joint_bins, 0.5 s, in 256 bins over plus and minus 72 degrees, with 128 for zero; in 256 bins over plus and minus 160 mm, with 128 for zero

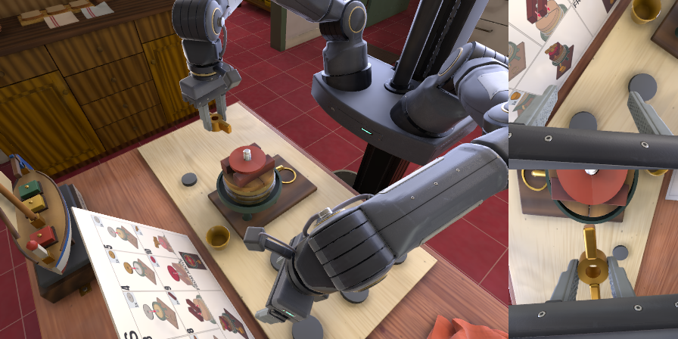R joints 1 56 42 59 129 -88 -65, 592 -83 227, 0 0 -100, 98 21 0, 34. L joints 27 66 51 41 132 -74 -56, 693 280 143, 19 -32 -93, -85 -52 0, 88. Torso joints 556. Camera 807 416 640, -36 -57 -74, -82 57 -4

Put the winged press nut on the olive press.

110 139 132 117 123 122 108 52 128 128 128 128 128 128 128 204 128
